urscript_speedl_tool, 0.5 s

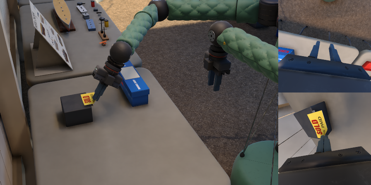R -176 738 1096, -50 81 -31, 81 56 18, 0. L 280 654 1052, 0 100 0, 32 0 -95, 32. Camera 836, 0 55 84, 100 0 0

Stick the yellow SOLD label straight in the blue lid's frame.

speedl(in_tool([-0.002, -0.015, -0.023, 0.00, -0.09, 0.05]), a=5) # right
rq_move(255) # right
speedl(in_tool([0.000, 0.001, 0.000, 0.00, 0.00, 0.00]), a=5) # left
rq_move(181) # left
